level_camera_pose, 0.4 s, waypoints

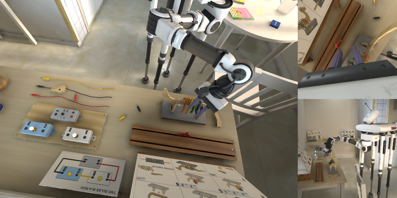R 235 512 229, -34 92 -20, -57 -3 82, 32. Base. Camera 1432, 7 88 47, 100 -8 0
R559628307466592480443497582032 B500500500

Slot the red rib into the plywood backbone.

R560636296457590495486499599032
